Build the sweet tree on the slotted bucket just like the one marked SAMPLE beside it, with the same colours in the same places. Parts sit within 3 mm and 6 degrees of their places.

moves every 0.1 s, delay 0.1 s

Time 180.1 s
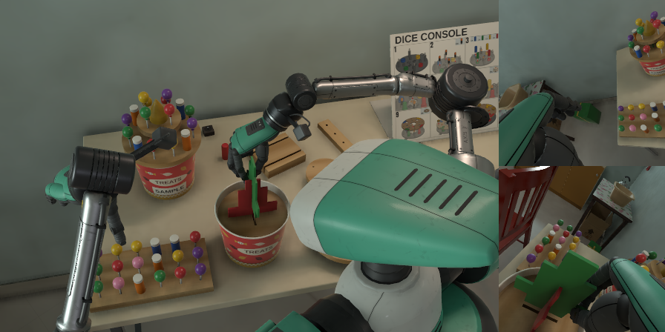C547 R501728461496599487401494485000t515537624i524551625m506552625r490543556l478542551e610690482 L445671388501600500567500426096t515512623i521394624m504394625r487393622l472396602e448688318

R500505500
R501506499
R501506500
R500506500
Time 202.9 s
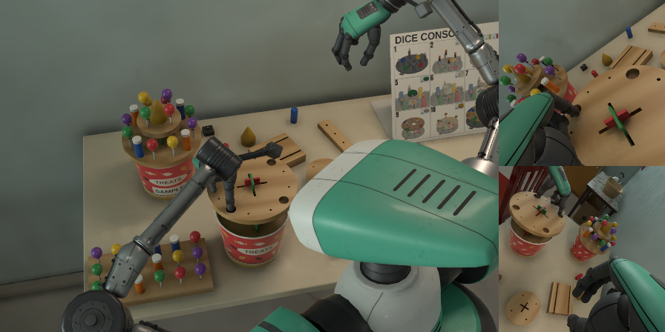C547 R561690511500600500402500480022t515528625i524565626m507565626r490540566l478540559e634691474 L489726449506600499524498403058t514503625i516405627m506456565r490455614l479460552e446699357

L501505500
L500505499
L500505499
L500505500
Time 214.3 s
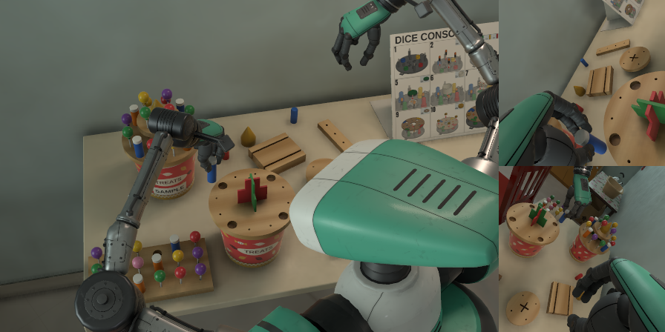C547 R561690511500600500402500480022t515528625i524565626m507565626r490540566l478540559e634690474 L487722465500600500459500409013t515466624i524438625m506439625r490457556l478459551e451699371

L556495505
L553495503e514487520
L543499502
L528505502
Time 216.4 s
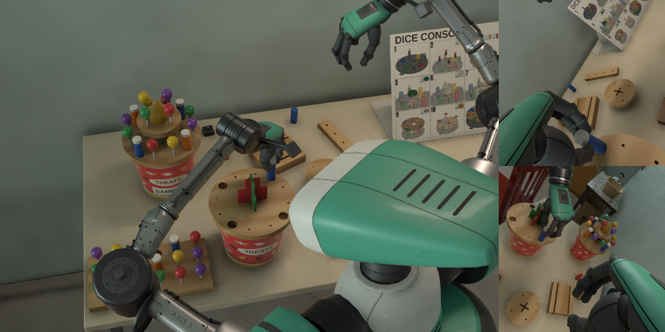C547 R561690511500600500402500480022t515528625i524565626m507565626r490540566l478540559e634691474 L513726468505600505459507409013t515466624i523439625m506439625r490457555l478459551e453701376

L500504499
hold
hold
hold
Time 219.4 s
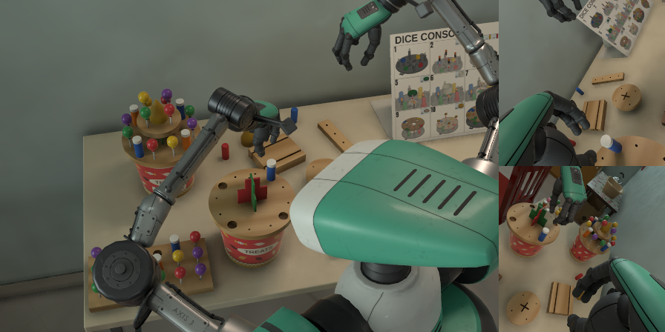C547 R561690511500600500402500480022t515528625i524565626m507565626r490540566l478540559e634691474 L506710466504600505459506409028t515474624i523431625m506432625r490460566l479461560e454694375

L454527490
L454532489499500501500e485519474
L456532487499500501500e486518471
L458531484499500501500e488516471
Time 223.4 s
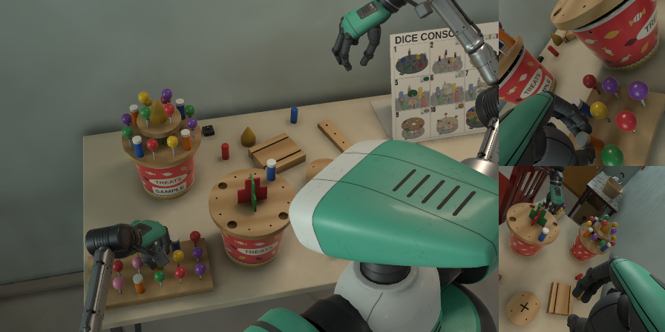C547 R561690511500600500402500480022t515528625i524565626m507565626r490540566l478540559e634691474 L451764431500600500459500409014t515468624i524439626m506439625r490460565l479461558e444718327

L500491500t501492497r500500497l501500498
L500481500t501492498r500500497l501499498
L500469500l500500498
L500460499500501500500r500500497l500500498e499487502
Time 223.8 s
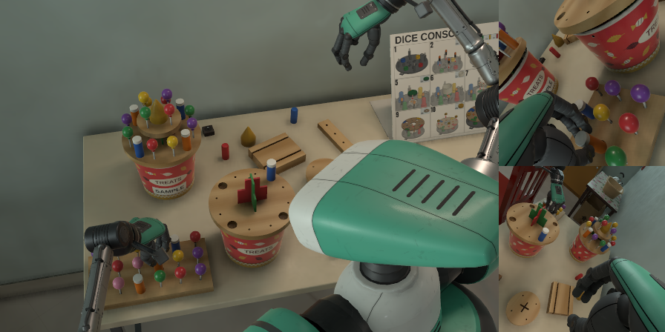C547 R561690511500600500402500480022t515528625i524565626m507565626r490540566l478540559e634691474 L451760431500600500459500409013t515468624i523440625m506440625r491460561l479460555e444716327

L500451500500503500500e498483506
L500445500500504500500t501490497r499500497l500499498
L505444499500505500500i499506498r499499498l500499498
L512445498500505500500m500505498
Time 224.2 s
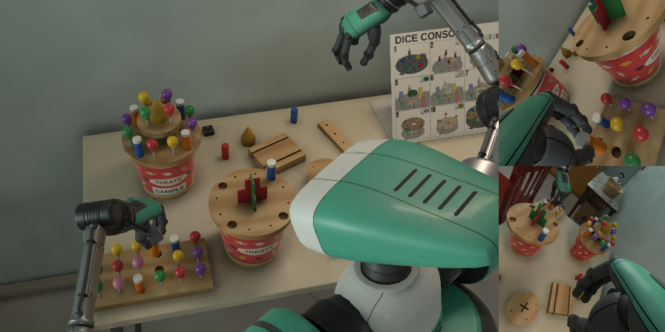C547 R561690511500600500402500480022t515528625i524565626m507565626r490540566l478540559e634691474 L451740430500600500456500410013t515468624i523440625m506440625r490460558l479460553e443710330

L528458495499505500500t501488497i499507498r500499499l500499499
L543471493499505500500m500506498r500499499l500499499
L554484491500505500500t502487496i499508498e500492500
L557490492500504500500r500499499e500492501
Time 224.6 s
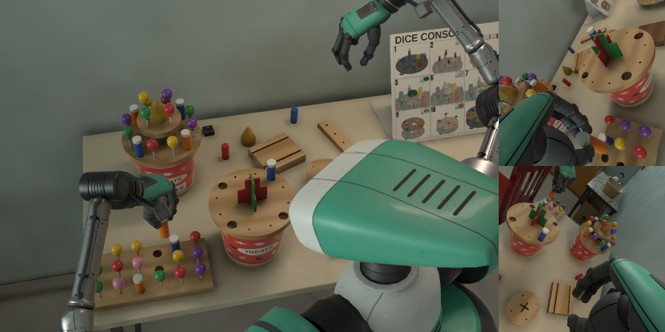C547 R561690511500600500402500480022t515528625i524565626m507565626r490540566l478540559e634691474 L463724429500600500449500414013t515467624i524440625m506440625r490459557l478459551e443706332

L558495495500504499500r500499499e500493508
L558495501500504499500t501489497i498507498r500498499
L558495507500505499500t501490497m500505498
L557494513500505500500
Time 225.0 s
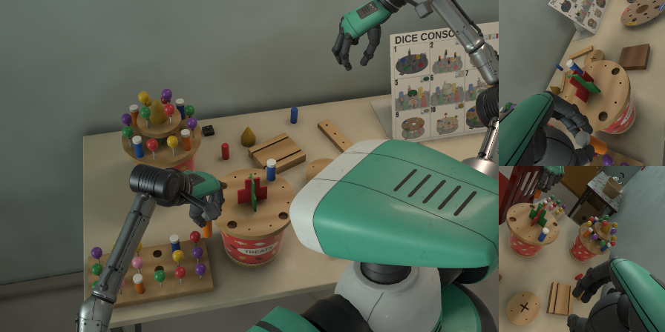C547 R561690511500600500402500480022t515528625i524565626m507565626r490540566l478540559e634690474 L486722428500600500445500417013t515467624i524440626m506440625r490457556l478458551e443703339

L555495518500504500500t501491497i499506497
L553495521500504500500i499506498m501504499e508487546
L549495522500504499500i499505498e511486545
L544495521500504499500t502488497i499506498m500505498e513487541
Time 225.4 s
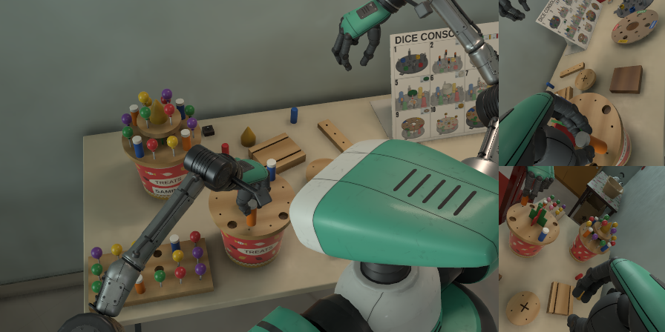C547 R561690511500600500402500480022t515528625i524565626m507565626r490540566l478540559e634690474 L508720436499600500439499420013t515468624i523440625m506440625r490457556l478458551e446698357

L531501515t502487496i499507497
L519506509501501500500
L508507503i499507498
Lm500506497
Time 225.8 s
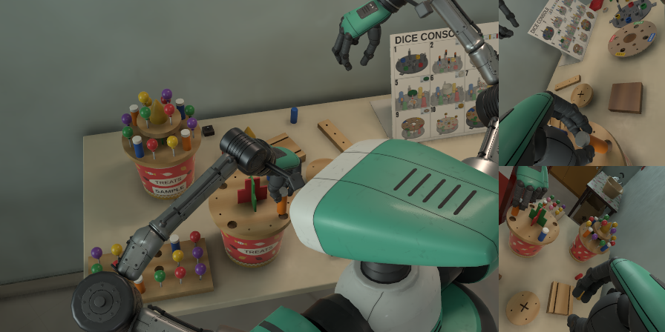C547 R561690511500600500402500480022t515528625i524565626m507565626r490540566l478540559e634691474 L520721442500600500437499422013t515467624i524440625m506440625r490457556l478458551e449697365

Li498508498
hold
hold
L500500499
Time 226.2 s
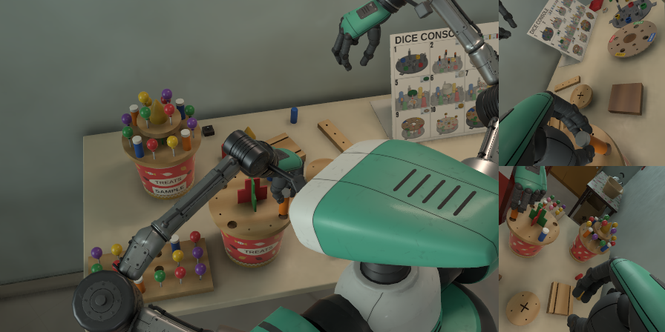C547 R561690511500600500402500480022t515528625i524565626m507565626r490540566l478540559e634691474 L520721442500600500437500422013t515467624i523440626m506440625r490457556l478458551e449697365

L499502499501500499500
L499504498501500498500
L498505498501500497500
L499505498
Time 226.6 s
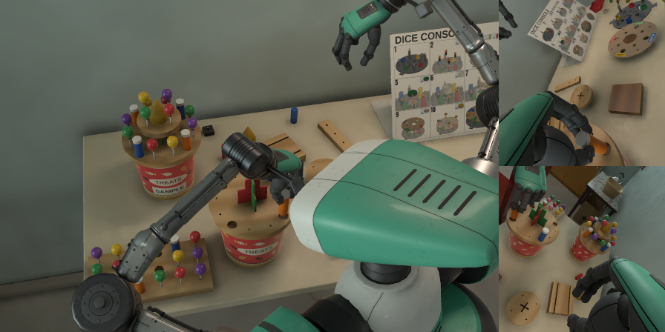C547 R561690511500600500402500480022t515528625i524565626m507565626r490540566l478540559e634691474 L520722441501600501437501422013t515468624i523440626m506440625r490457556l478458551e448698364

L499505500
L500505500
L500505501
L500505500
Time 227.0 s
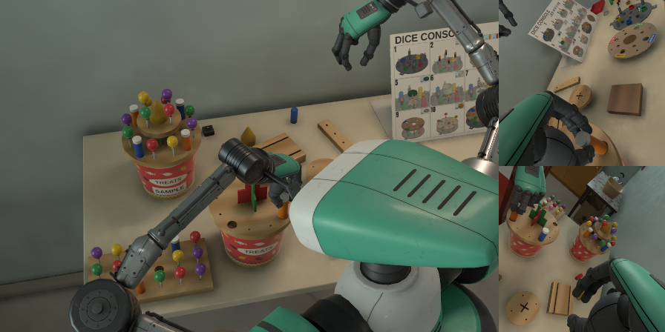C547 R561690511500600500402500480022t515528625i524565626m507565626r490540566l478540559e634691474 L519724441503600501437503422013t515468624i523440626m506440625r490457556l478458551e447701363

L500505500
L500505500
L500505500
L500503499
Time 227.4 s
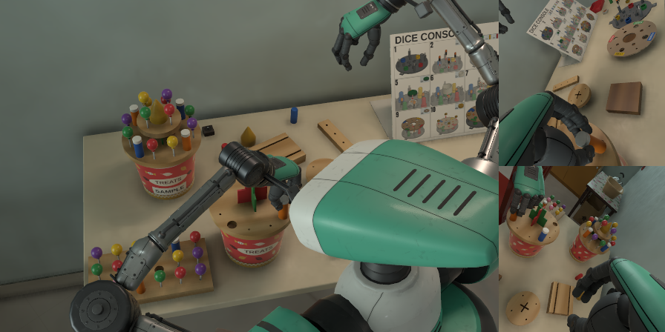C547 R561690511500600500402500480022t515528625i524565626m507565626r490540566l478540559e634691474 L519727441503600501437503422013t515468624i523440626m506440625r490457556l478458551e447702363

L500501499
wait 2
L500500500t501494499i499504499m500503499
Lt499500500i500501500m500501500
Lt500501500i500499500m500499500
Lt500501500i500498500m500498500
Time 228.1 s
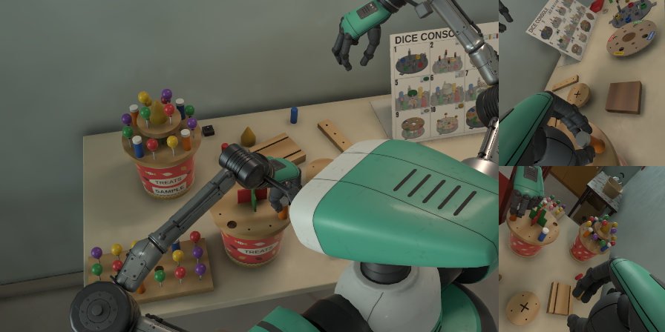C547 R561690511500600500402500480022t515528625i524565626m507565626r490540566l478540559e634691474 L519727441503600501437503422015t515469624i524440626m506440625r490457556l478458551e447702363

Lt500501500i500497500m500497500
Lt500502500i500497500m500497500
Lt500506500i500493500m500494500r500502504l500500502
Lt500504500i500495500r500501503l500501503
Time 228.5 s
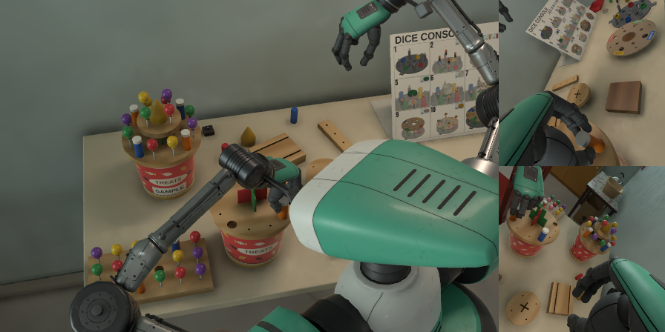C547 R561690511500600500402500480022t515528625i524565626m507565626r490540566l478540559e634691474 L519727441503600501437503422020t515471624i524436626m506436625r490457556l478458551e447702363

Lr500502507l501503504
Lr500500504l501502505
Lr500500504l500500503
Lr500500502l500500503
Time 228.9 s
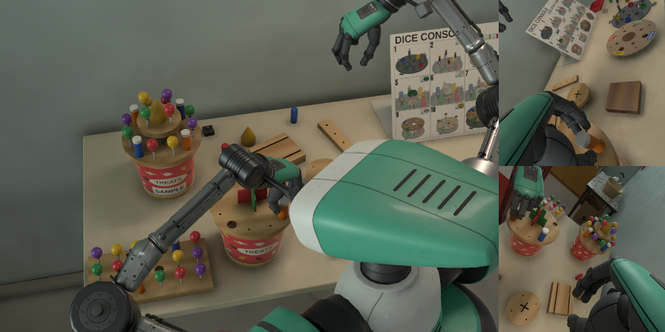C547 R561690511500600500402500480022t515528625i524565626m507565626r490540566l478540559e634691474 L519727441503600501437503422028t515474624i524432626m506432625r490459562l479461556e447702363

L501493500r500500502
L501483500
L496472497r500501501l500500501
L489467493500499500500
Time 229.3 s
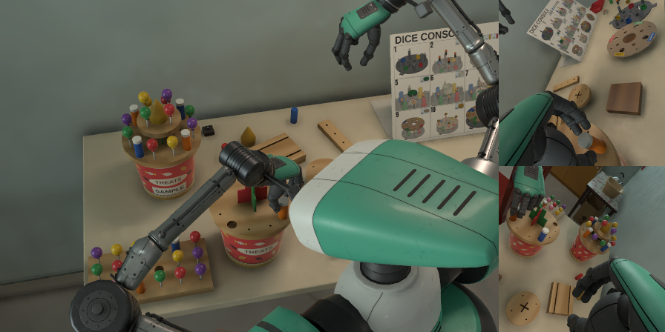C547 R561690511500600500402500480022t515528625i524565626m507565626r490540566l478540559e634691474 L519723441503600501437503422028t515474624i524432626m506432625r490459565l479461559e447700363

L478478486r500501501e494493479
L466501478500499500500
L456520473499498500500
L453527471
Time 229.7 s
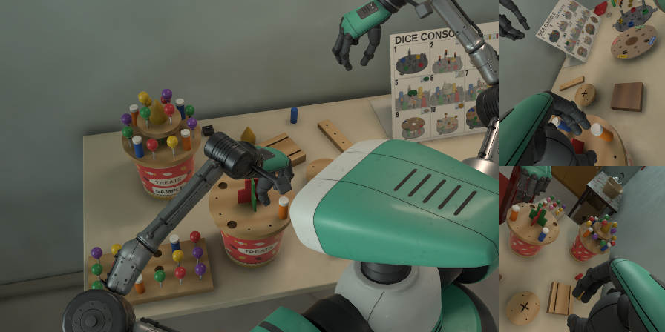C547 R561690511500600500402500480022t515528625i524565626m507565626r490540566l478540559e634691474 L509718435503600502438503421028t515474624i524432626m506432625r490460566l478461559e444701350

L453528473499499501500
L454529476499499501500e499514449
L452528480499498501500
L450528483
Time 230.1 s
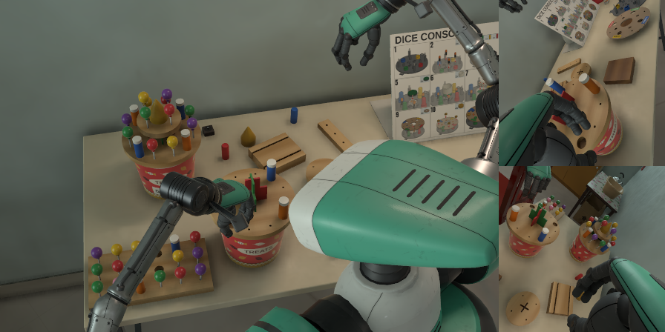C547 R561690511500600500402500480022t515528625i524565626m507565626r490540566l478540559e634691474 L490730424502600501440502420028t515474624i524432626m506432625r490460566l478461559e443708330

L448528487499499501500
L448528490499499501500
L448528494500498501500
L447528497500498501500
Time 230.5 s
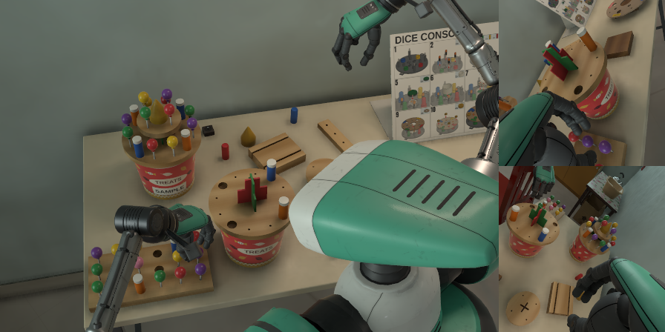C547 R561690511500600500402500480022t515528625i524565626m507565626r490540566l478540559e634691474 L472740419502600500441501419028t515474624i524432626m506432625r490460566l478461559e445711321

L448527499
L451525500499499501500
L459521500e500503501
L469516500500499501500e500501501
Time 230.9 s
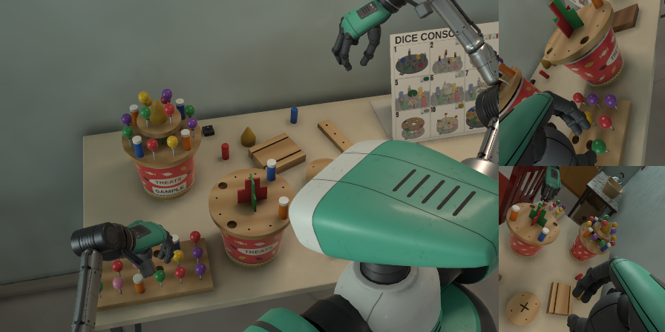C547 R561690511500600500402500480022t515528625i524565626m507565626r490540566l478540559e634691474 L451751418501600500443501418028t515474624i524432626m506432625r490460566l478461559e446714318

L481509500
L492504499500499501500
hold
hold
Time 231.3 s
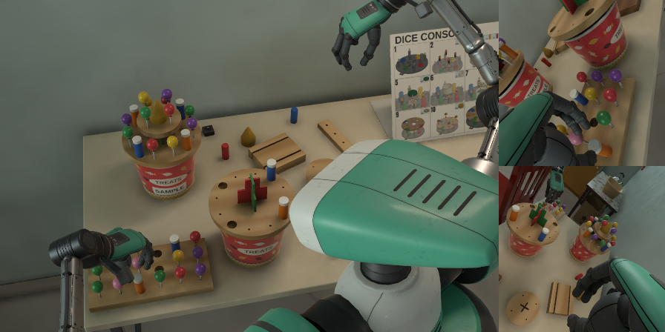C547 R561690511500600500402500480022t515528625i524565626m507565626r490540566l478540559e634691474 L442755417501600500444500417028t515474624i524432626m506432625r490460566l478461559e446715319

hold
hold
L500509501
L499518501
L499523501
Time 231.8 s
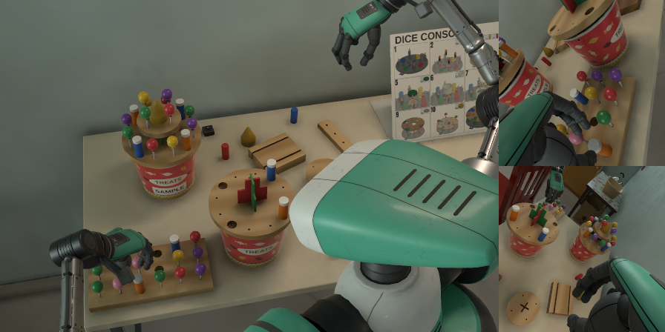C547 R561690511500600500402500480022t515528625i524565626m507565626r490540566l478540559e634691474 L442758418500600500444500417028t515474624i524432626m506432625r490460566l478461559e446715319

L499519500
L500512500
hold
L500500500
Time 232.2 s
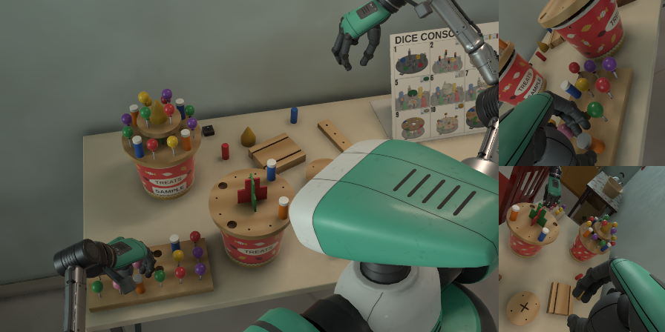C547 R561690511500600500402500480022t515528625i524565626m507565626r490540566l478540559e634691474 L442764418500600500444500417028t515474624i524432626m506432625r490460566l478461559e446717319

hold
hold
Lt500495500i500507499m500505500
hold
Lt500495500i500506500m500505500
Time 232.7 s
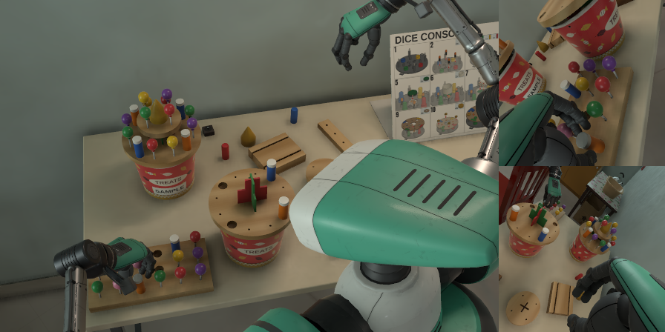C547 R561690511500600500402500480022t515528625i524565626m507565626r490540566l478540559e634691474 L442764418500600500444500417022t515472624i524436625m506434625r490460566l478461559e446717319

Lt500496500i500503500m500505500
Lt500496500
Lt501497499m500501499
Lt501492497i499504498m500502498r500500497l501500498
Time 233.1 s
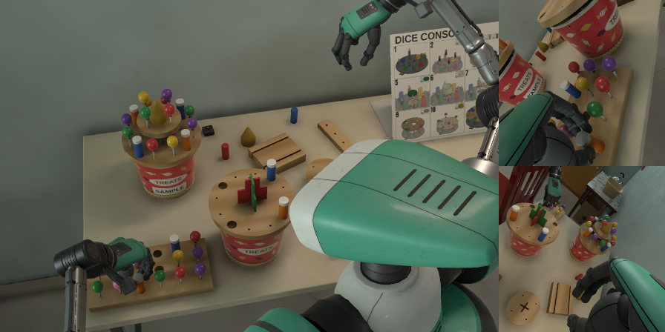C547 R561690511500600500402500480022t515528625i524565626m507565626r490540566l478540559e634691474 L442764418500600500444500417015t515469625i524439626m506439625r490460566l478461559e446717319

Lt501491497
L500495500t501491498i499506499m500504499r500500497l501499497
L500487500i499506499r500500497
L500476500l501500498
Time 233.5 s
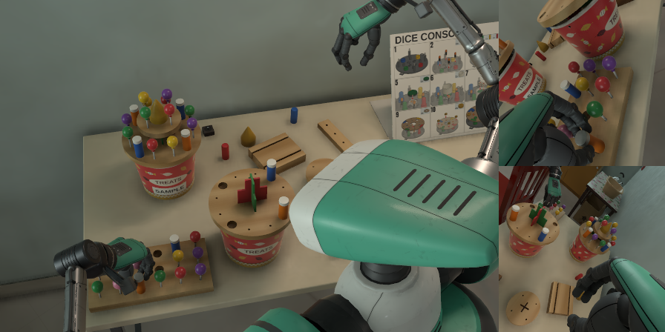C547 R561690511500600500402500480022t515528625i524565626m507565626r490540566l478540559e634691474 L442764418500600500444500417014t515467624i524439625m507439624r490460563l479461557e446717319

L500467500r500500497l500500498
L501459501
L503452505t501491497r500500497l500500498e496487511
L508453515e495487519
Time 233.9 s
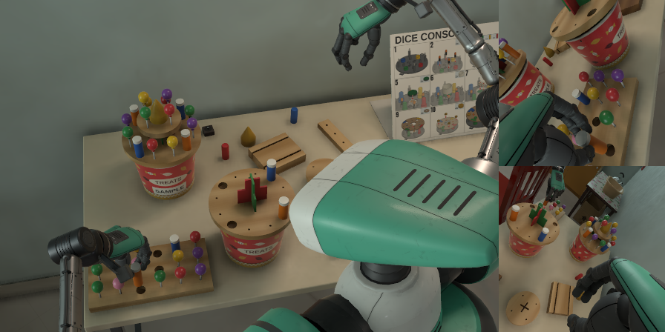C547 R561690511500600500402500480022t515528625i524565626m507565626r490540566l478540559e634691474 L442752418500600500444500417013t515468624i524439626m507440625r491460560l479460554e445714320

L514460528r499499498l500499498
L520470539t501490497i499506498m499504498
L523478545
L526481546500500501500r500499499l500499499
